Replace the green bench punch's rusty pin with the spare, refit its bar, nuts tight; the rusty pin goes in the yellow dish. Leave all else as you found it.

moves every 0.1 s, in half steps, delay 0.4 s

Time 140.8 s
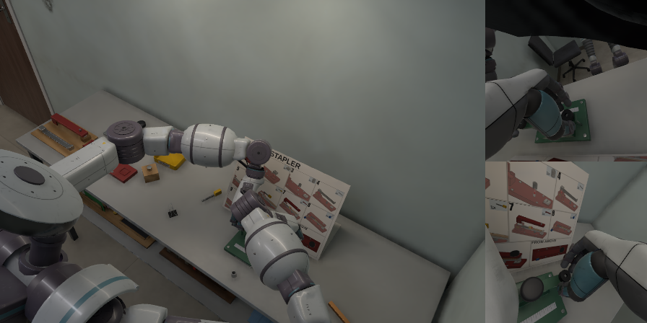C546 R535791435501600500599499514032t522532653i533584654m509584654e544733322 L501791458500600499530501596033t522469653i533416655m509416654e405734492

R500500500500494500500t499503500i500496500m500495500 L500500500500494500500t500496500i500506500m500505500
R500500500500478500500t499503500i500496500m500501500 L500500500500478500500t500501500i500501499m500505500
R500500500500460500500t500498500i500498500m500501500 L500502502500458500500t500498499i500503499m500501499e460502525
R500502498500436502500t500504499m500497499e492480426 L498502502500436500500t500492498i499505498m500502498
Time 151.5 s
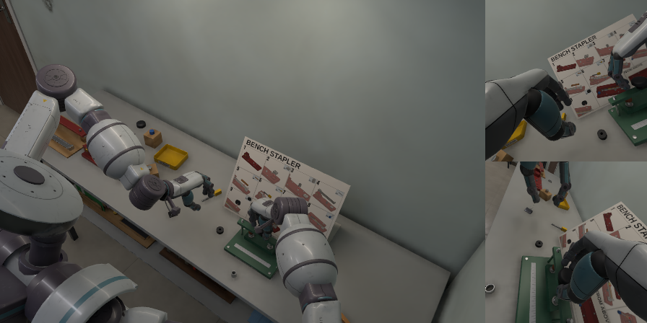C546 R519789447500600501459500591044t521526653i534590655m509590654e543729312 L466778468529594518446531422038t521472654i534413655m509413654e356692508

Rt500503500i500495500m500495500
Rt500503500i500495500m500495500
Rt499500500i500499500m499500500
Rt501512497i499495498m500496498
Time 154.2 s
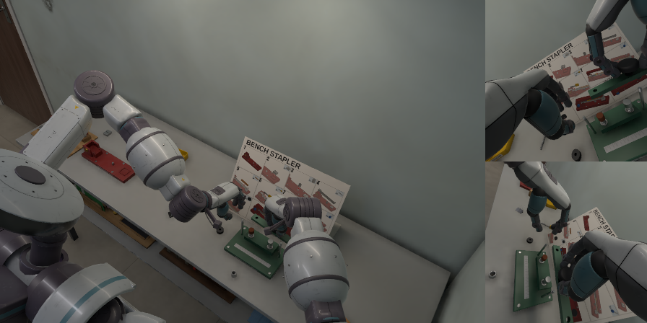C546 R532771433508599506469496595028t522533653i535582654m509582654e539723294 L496779457520596520444528422029t521467653i534417655m509417654e391691496

R559498433508514487500 L500528500
R541498453505510491500
R519500478
R505500493t504531489 L500500502
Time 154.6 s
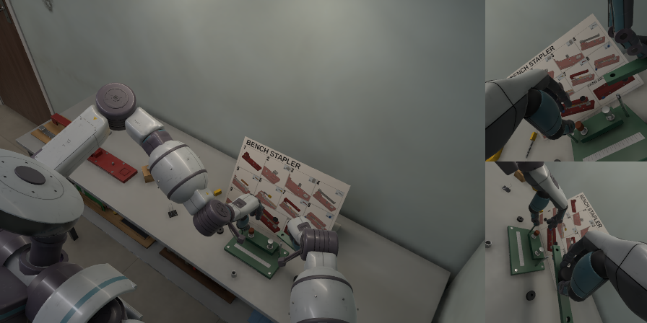C546 R550772415520597512481492598028t522533653i535582654m509582654e529722272 L509787451516596523444528422029t521467653i534417655m509417654e406697489

R500498500500500500500
hold
hold
L500514500t500499500i500501500m500501500e507502495
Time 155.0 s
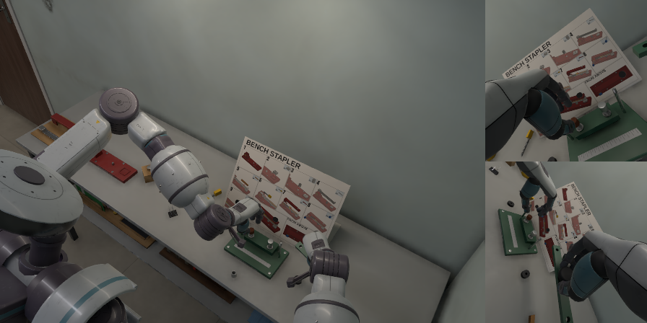C546 R559772404527595515488488599028t522533653i535582654m509582654e523721262 L509791451516596522444528422029t521467653i534417655m509417654e407700489

L500528500
L500536500
L502530500
L500528500
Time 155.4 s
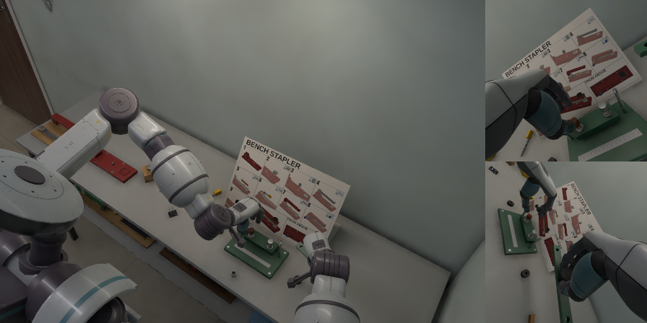C546 R560772404527595515488488599028t522534653i535582654m509582654e523721262 L509791452516596522444528422029t521467653i534417655m509417654e406700489

L498524498
R498498500 L498514500
L500506500e502500498
Le503492496
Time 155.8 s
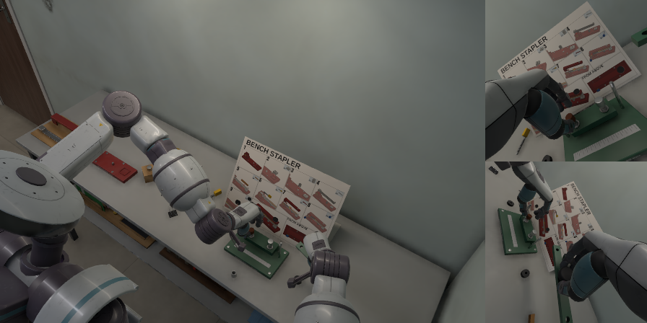C546 R560772404527595515488488599028t522534653i535582654m509582654e523722262 L509797452516596522444528422028t522466653i534418655m509418654e408703489

hold
hold
Lt500497500i500504500m500503500
Lt500496500i500506500m500504500
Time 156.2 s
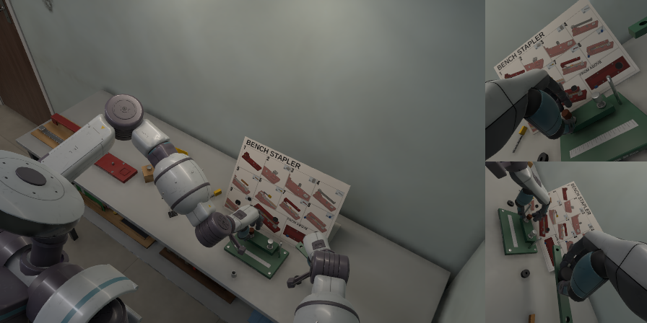C546 R559772405527595514488488599028t522534653i535582654m509582654e523721262 L509800452516596522444528422028t522466653i534418655m509418654e409705489

Lt500496500i500506500m500504500
Lt500496500i500506499m500504500
Lt500496500i500506499m500504500
Li500505500m500504500
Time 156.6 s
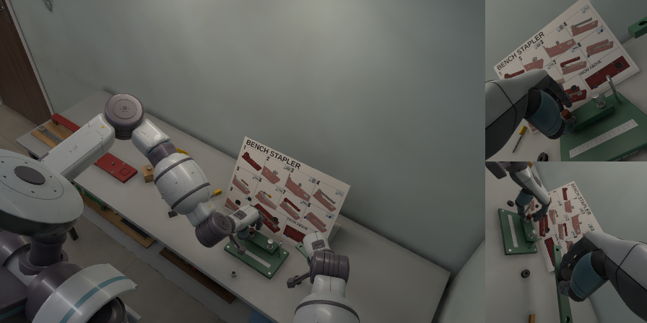C546 R559772405527595514488488599028t522534653i535582654m509582654e523721262 L509800451516596522444528422026t522465653i534419655m509418654e409705489

Lt500499500i500504500m500504500
Li500499500m501500500
Lt500495498i499501499m500501499
Lt501490497i499503498m500503498
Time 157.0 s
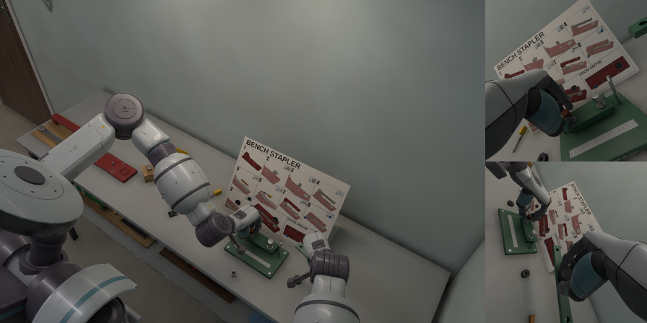C546 R559772405527595515488488599028t522534653i535582654m509582654e523721262 L509800451516596522444528422015t522461653i534427654m509424654e409705489

Lt501488497i499505498m499505498
Lt501490497
hold
L498500500
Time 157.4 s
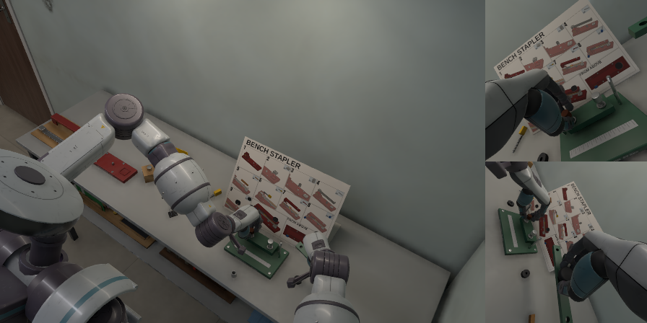C546 R559772405527595515488488599028t522534653i535582654m509582654e523721262 L509800451516596522444528422013t522460653i534428654m509425654e409705489

L498490500m500505498
L498474500
L500458500
L498450500e488466502
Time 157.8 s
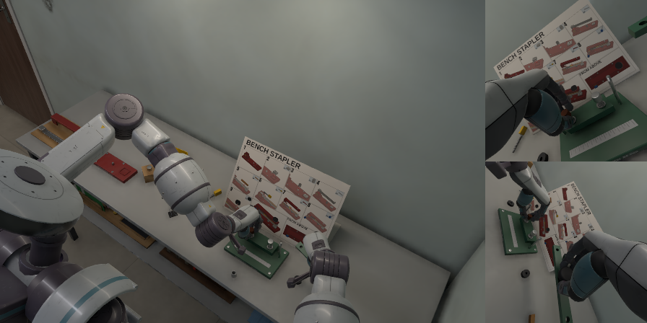C546 R559772405527595515488488599028t522534653i535582654m509582654e523721262 L509800451516596522444527422011t522458652i534429654m509425654e409705489

Re500502500 L500442498e488460500
L500434498e486458500
L493432509500498500500e475460507
L480422528499494494500e455452516
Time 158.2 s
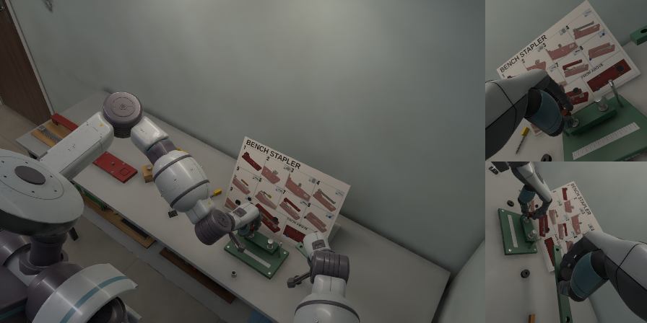C546 R559772405527595515488488599028t522534653i535582654m509582654e523721262 L509796452516596522444528422010t522458652i534429654m509425654e408703489

L456442555495488489500e433472533
L437468580494482485500e413494549
L422496597492476483500e402512555
L420508602492474481500e396520555
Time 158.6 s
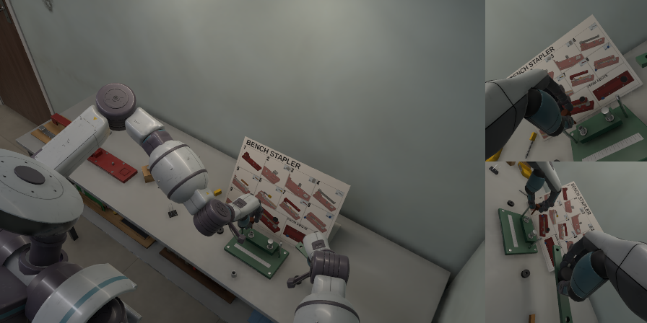C546 R560772405527595515488488599028t522534653i535582654m509582654e523721262 L509783452516596522444528422010t522458652i534429654m509425654e404694489

L422506603493474479500e395526548
L422504601492474481500e391528544
L420504598492474481500e390526538
L420504600492476481500e387526531
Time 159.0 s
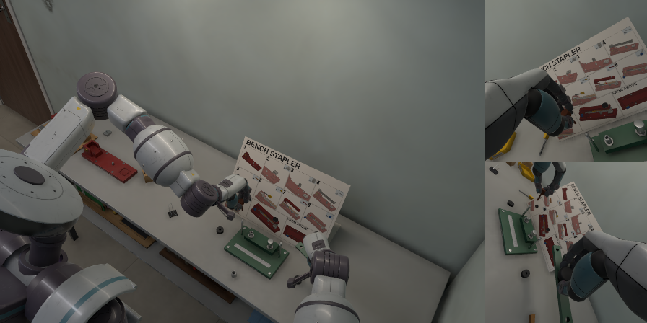C546 R559772404527595515488488599028t522534653i535582654m509582654e523721262 L498775466523595521456529415010t522458652i534429654m509425654e388692498

L420506600492476481500e390524524
L422506601492474481500e390530520
L422504599494474481500e393530514
L422504599494474481500e396530508
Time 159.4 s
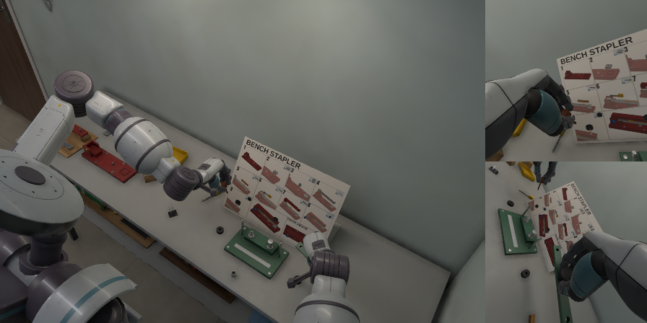C546 R559772404527595515488488599028t522534653i535582654m509582654e523721262 L482776486533592521477529407010t522458652i534429654m509425654e366697507

L422504601495474479500e397524502
L420508600492474481500e397526498
L420506598492476481500e400524495
L422502599494476481500e405526489
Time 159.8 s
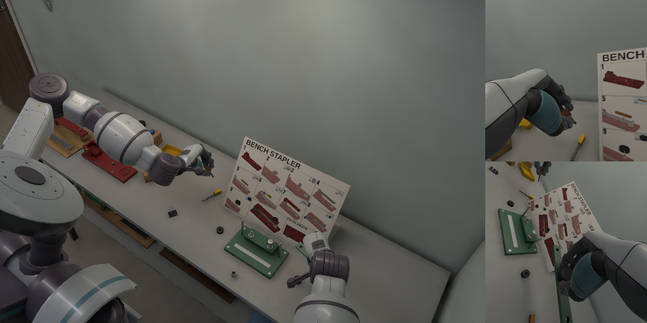C546 R559772405527595515488488599028t522534653i535582654m509582654e523721262 L466777507541588523497526404010t522458652i534429654m509425654e343703511

L425512595494478481500e417526487
L432522588496480485500e427526488
L439536579497486490500t500492498e441526488
L447546568499490494500e455528490
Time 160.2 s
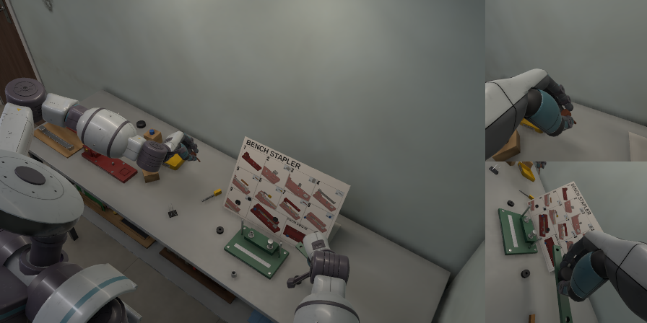C546 R559772405527595515488488599028t522534653i535582654m509582654e523721262 L451778527549583526517520404010t522458652i534429654m509425654e322708511

L456548559499494496500e463524491
L459558549e473528492
Re498504500 L466552542e479522493
L473542535e484516496
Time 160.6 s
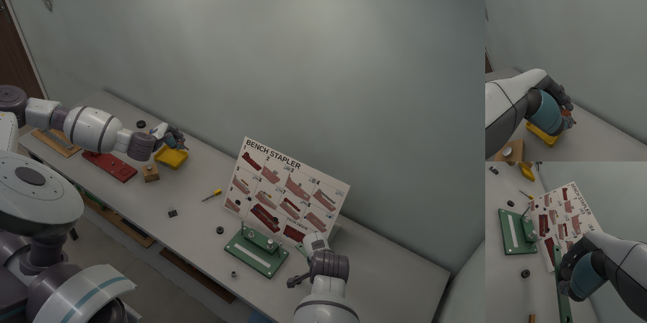C546 R559773404527595514488489599028t522534653i535582654m509582654e523722262 L437783545553579530532514406010t522458652i534429654m509425654e307714508

L481532524e490514497
R500494500 L492508511e496502499
Re500500500
L498504498500500500500
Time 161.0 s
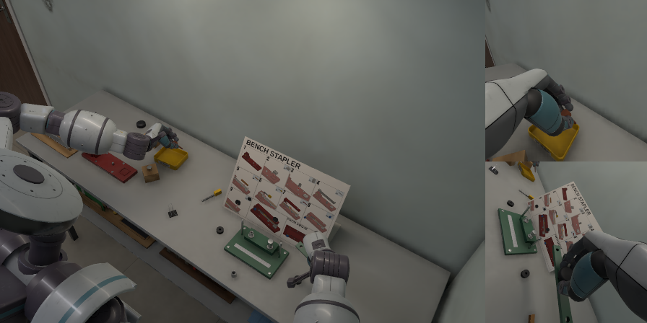C546 R559772405527595515488488599028t522534653i535582654m509582654e523720262 L429793556554578531534513407010t522458652i534429654m509426654e301718507

L502492500
hold
hold
hold
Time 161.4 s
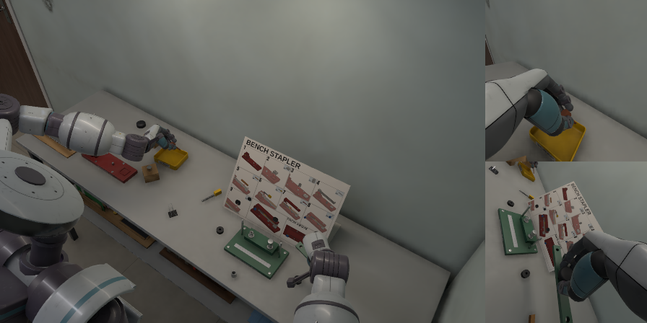C546 R559773404527595514488489599028t522534653i535582654m509582654e523722262 L426798559554578531534513407010t522458652i534429654m509426654e300720506

L500520502
L499540504
L497552504
Rt504531490i497484495m499485494 L498548502
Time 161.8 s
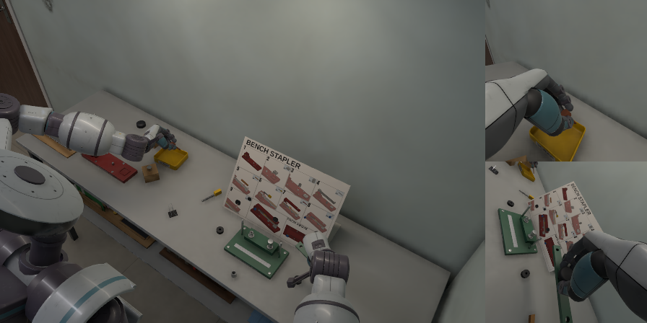C546 R559772405527595514488488599028t522534653i535582654m509582654e523721262 L426797559554578531535513407010t522458652i534429654m509426654e300719506

L492538501
L488530498
L484520498
L484520498
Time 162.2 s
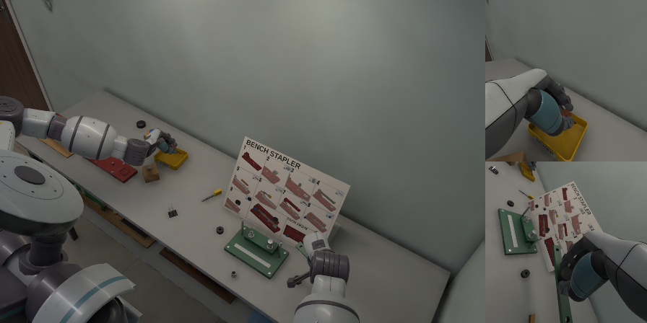C546 R559772405527595514488488599028t522534653i535582654m509582654e523721262 L426804560554578531534513407010t522458652i534429654m509426654e301722507

L490512501
L498506502
hold
hold
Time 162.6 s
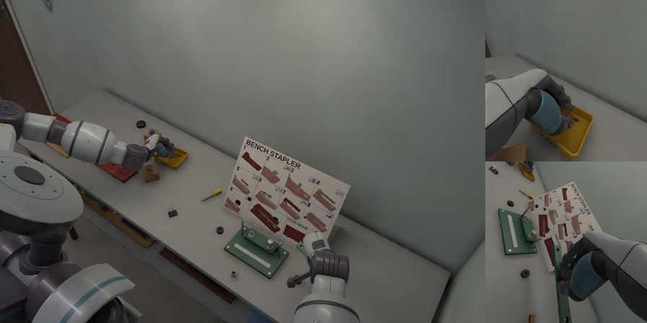C546 R559772404527595515488488599028t523533653i534582654m509581654e523721262 L424810559554578531535513407010t522458652i534429654m509425654e301726506

Lm500506497
Lt500496499i500502500m500503499
Lt500499500i500501500m500500501
Lt500501500i500499500m500499500
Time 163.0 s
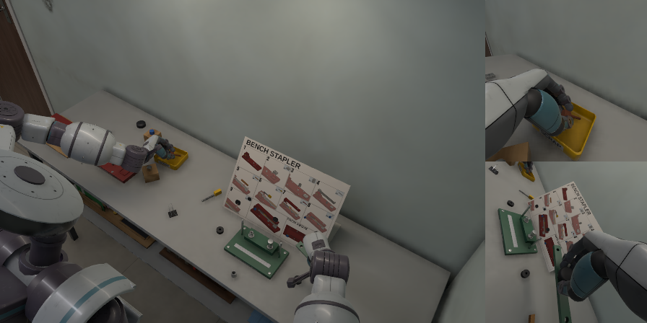C546 R559772405527595515488488599028t523533653i534582654m509581654e523721262 L423811559555578531535513407010t522458652i534429654m509425654e300727506

hold
Lt500501500i500498500m500499499
Li500498500m500499500
Lt500504500i500495500m500495500
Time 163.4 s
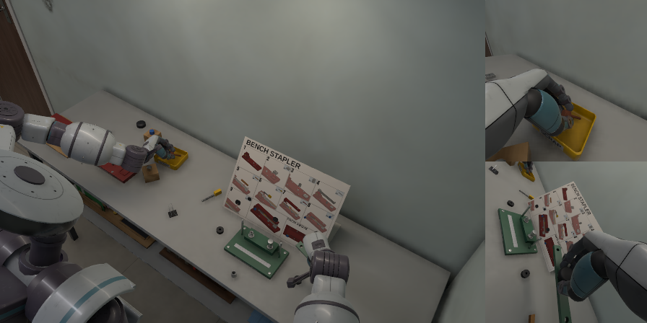C546 R559772405527595515488488599028t523533653i534582654m509581654e523721262 L423811559555578531535513407012t521459653i534429654m509424655e300727506

Lt500505500i500496500m500495500
Lt500503500i500495500m500497500
Lt500502500i500496501
L500486500i500496501
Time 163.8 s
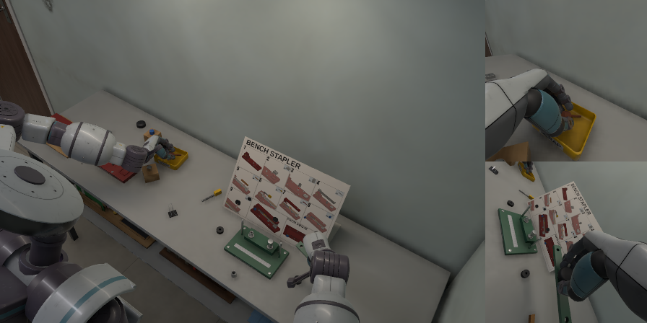C546 R559772405527595515488488599028t523533653i534582654m509581654e523721262 L423812559554578531535513407015t521460653i534427654m509423655e300727506

L498462500
L495436493505508509500
L490418483511524524500
L486418472515540538500e454446482
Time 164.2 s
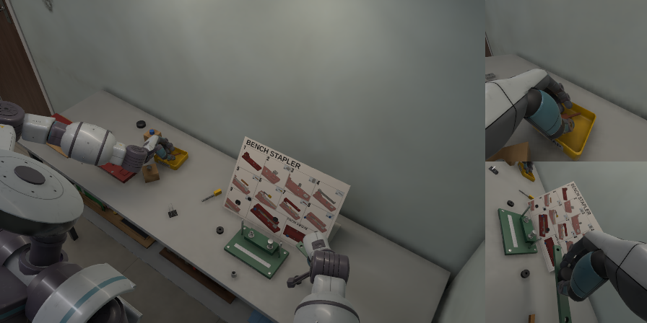C546 R559772405527595515488488599028t523533653i534582654m509581654e523721262 L423811559554578531535513407024t521464653i534421654m509419655e300727506

Re500498500 L480426467520552549500e454438482
L479438463521556555500
L477448461523558558500
L474444452513554554500
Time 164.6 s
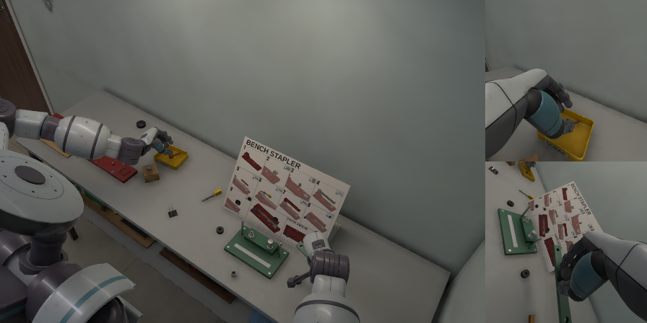C546 R559772405527595515488488599028t523533653i534582654m509581654e523721262 L422799557549582530523521405025t521465653i534419655m509419655e295722505

L460458436493548554500
L454486425474534545500e463472477
L455524429459518533500e479510489
Rt502531490m499486494 L465556447463506521500
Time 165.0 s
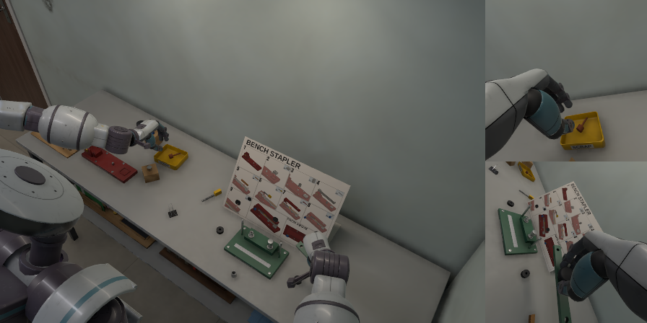C546 R559772405527595515488488599028t523533653i534582654m509581654e523721262 L417786549526592528475535410025t521465653i534419655m509419655e287711500

L481560477476500511500
L493552493
hold
L500504498
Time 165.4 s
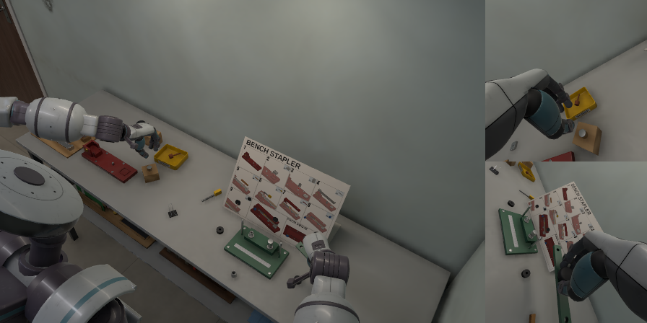C546 R559772404527595515488488599028t523533653i534582654m509581654e523721262 L407786534503600507450508414025t521465653i534419655m509419655e280707496

hold
hold
L498518502
L498534502
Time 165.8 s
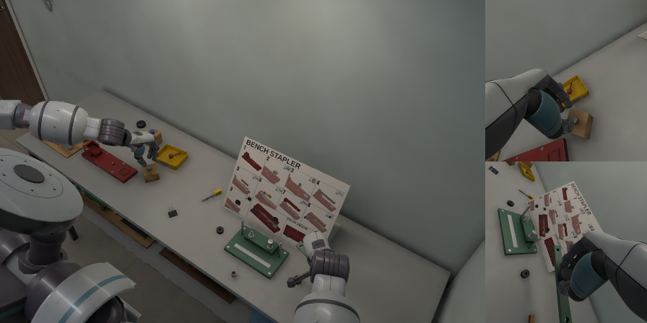C546 R559772405527595514488488599028t522533653i534582654m509581654e523720262 L406794532500600501450501413025t521465653i534419655m509419655e280710497

L498542500
Re500502500 L500534500e507506505
L498530500
L500524500
